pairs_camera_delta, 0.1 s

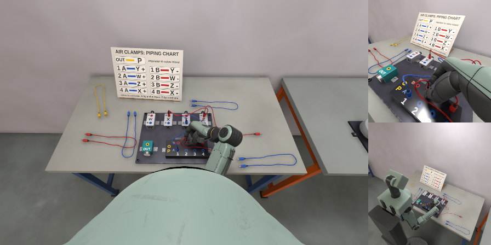R 15 88 824, -48 60 64, -25 -80 55, 0, tips 17 43 148, 22 68 150, 8 53 79, -13 50 71. Base. Head 0 56. Camera 811, 0 -56 -83

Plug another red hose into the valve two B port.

position x=+0 y=+2 z=+3 rotation rx=+0.1 ry=+0.1 rz=+0.0 thumb thumb_x=+7 thumb_y=+35 thumb_z=-15 index index_x=+7 index_y=-33 index_z=-16 middle middle_x=+0 middle_y=+0 middle_z=-3 ring ring_x=+0 ring_y=+0 ring_z=-2 | base forward=+0 left=+0 turn_left=+0.0
